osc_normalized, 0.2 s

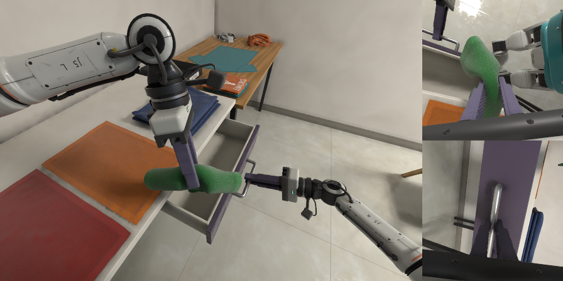R 492 -140 729, 37 88 -30, 13 27 95, 14. L 354 40 963, -28 -17 -94, -96 0 28, 28. Base. Head 0 46. Camera 152 1 1284, 70 0 -72, 0 -100 0

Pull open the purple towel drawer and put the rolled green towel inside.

[-0.013, -0.027, 0.000, 0.000, 0.000, 0.000, 1.00, 0.000, 0.000, 0.000, 0.000, 0.000, 0.000, 0.57, 0.000, 0.000, 0.000, 0.000, 0.000]
